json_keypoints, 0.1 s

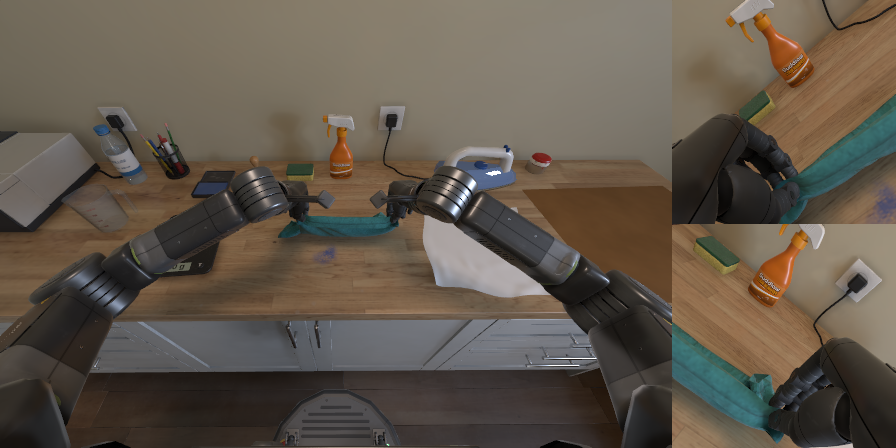R 498 -139 1035, 12 6 -99, 99 11 13, 0, tips 14 40 125, 20 53 126, 3 51 126, -13 47 122, -28 49 109. L 497 82 1036, 12 -6 -99, -99 11 -13, 0, tips 17 -43 122, 21 -57 125, 4 -56 124, -12 -53 122, -28 -54 109. Base. Head 0 48. Camera 72 -1 1480, 67 0 -74, 0 -100 0
{"right": {"points": [483.0, -146.1, 1154.3, 488.0, -140.3, 1034.1, 507.7, -138.2, 1036.7], "thumb": [13.5, 40.1, 125.1], "index": [19.7, 52.9, 126.2], "middle": [3.2, 51.4, 125.8], "ring": [-12.7, 47.1, 121.7], "little": [-27.6, 49.2, 109.0]}, "left": {"points": [482.3, 89.4, 1154.7, 487.1, 83.2, 1034.5, 506.8, 81.1, 1037.1], "thumb": [16.5, -42.8, 121.8], "index": [21.1, -57.4, 124.7], "middle": [3.8, -55.9, 124.4], "ring": [-12.3, -52.6, 122.0], "little": [-27.9, -54.4, 109.5]}, "base": [0.0, 0.0, 0.000], "head": [-0.001, 0.836]}

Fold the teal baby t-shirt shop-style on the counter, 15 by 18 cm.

{"right": {"points": [483.0, -146.2, 1157.5, 488.3, -140.5, 1037.3, 508.0, -138.4, 1039.9], "thumb": [17.3, 64.8, 115.2], "index": [19.5, 37.8, 120.2], "middle": [4.6, 45.1, 123.0], "little": [-27.5, 49.2, 109.0]}, "left": {"points": [483.0, 89.1, 1157.5, 488.2, 83.0, 1037.4, 507.9, 80.9, 1040.0], "thumb": [17.4, -55.6, 116.5], "index": [20.7, -47.7, 121.4], "middle": [3.8, -52.8, 123.1], "ring": [-12.3, -52.5, 122.0]}, "base": [0.0, -0.1, 0.000], "head": [-0.004, 0.834]}
